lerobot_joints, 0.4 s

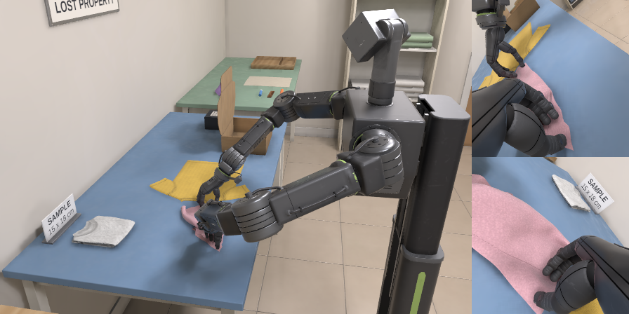R joints 75 42 -111 86 48 -27 46, 575 -165 13, 2 1 -100, 89 46 2, 22, tips 12 22 105, 18 56 105, 3 57 105, -11 57 102, -24 59 92. L joints 74 32 -109 85 108 -29 -45, 497 46 13, 1 -3 -100, -16 99 -3, 21, tips 13 -23 104, 18 -55 105, 3 -56 105, -11 -57 102, -23 -58 92. Torso joints 754. Base. Camera 247 1091 821, 16 -89 -42, -98 -17 -1
{"right_j1.pos": 75.3, "right_j2.pos": 41.6, "right_j3.pos": -110.5, "right_j4.pos": 86.4, "right_j5.pos": 48.0, "right_j6.pos": -26.7, "right_j7.pos": 46.4, "right_grip.pos": 27, "right_thumb_x.pos": 12.4, "right_thumb_y.pos": 22.0, "right_thumb_z.pos": 104.5, "right_index_x.pos": 17.6, "right_index_y.pos": 56.2, "right_index_z.pos": 105.1, "right_middle_x.pos": 3.4, "right_middle_y.pos": 57.0, "right_middle_z.pos": 105.1, "right_ring_x.pos": -10.7, "right_ring_y.pos": 57.1, "right_ring_z.pos": 102.1, "right_little_x.pos": -23.6, "right_little_y.pos": 58.8, "right_little_z.pos": 91.7, "left_j1.pos": 74.4, "left_j2.pos": 31.8, "left_j3.pos": -109.4, "left_j4.pos": 84.5, "left_j5.pos": 107.8, "left_j6.pos": -28.5, "left_j7.pos": -44.8, "left_grip.pos": 26, "left_thumb_x.pos": 12.5, "left_thumb_y.pos": -22.5, "left_thumb_z.pos": 103.9, "left_index_x.pos": 17.6, "left_index_y.pos": -55.4, "left_index_z.pos": 105.1, "left_middle_x.pos": 3.3, "left_middle_y.pos": -56.4, "left_middle_z.pos": 104.8, "left_ring_x.pos": -10.8, "left_ring_y.pos": -56.8, "left_ring_z.pos": 102.3, "left_little_x.pos": -23.4, "left_little_y.pos": -58.4, "left_little_z.pos": 91.8, "t1.pos": 753.6, "forward.pos": 0.0, "left.pos": 0.0, "turn_left.pos": 0.0}

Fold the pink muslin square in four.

{"right_j1.pos": 74.9, "right_j2.pos": 41.3, "right_j3.pos": -110.5, "right_j4.pos": 85.6, "right_j5.pos": 47.9, "right_j6.pos": -26.3, "right_j7.pos": 46.3, "right_grip.pos": 28, "right_thumb_x.pos": 12.9, "right_thumb_y.pos": 22.1, "right_thumb_z.pos": 104.4, "right_index_x.pos": 17.6, "right_index_y.pos": 56.0, "right_index_z.pos": 105.2, "right_middle_x.pos": 3.4, "right_middle_y.pos": 57.0, "right_middle_z.pos": 104.8, "right_ring_x.pos": -10.8, "right_ring_y.pos": 57.0, "right_ring_z.pos": 102.2, "right_little_x.pos": -23.4, "right_little_y.pos": 59.0, "right_little_z.pos": 91.7, "left_j1.pos": 73.9, "left_j2.pos": 31.6, "left_j3.pos": -109.1, "left_j4.pos": 83.8, "left_j5.pos": 108.1, "left_j6.pos": -28.7, "left_j7.pos": -45.5, "left_grip.pos": 17, "left_thumb_x.pos": 13.4, "left_thumb_y.pos": -29.7, "left_thumb_z.pos": 103.0, "left_index_x.pos": 17.6, "left_index_y.pos": -51.7, "left_index_z.pos": 104.0, "left_middle_x.pos": 3.3, "left_middle_y.pos": -55.4, "left_middle_z.pos": 104.8, "left_ring_x.pos": -10.8, "left_ring_y.pos": -50.8, "left_ring_z.pos": 102.3, "left_little_x.pos": -23.4, "left_little_y.pos": -53.4, "left_little_z.pos": 91.8, "t1.pos": 753.0, "forward.pos": 0.0, "left.pos": 0.1, "turn_left.pos": 0.0}
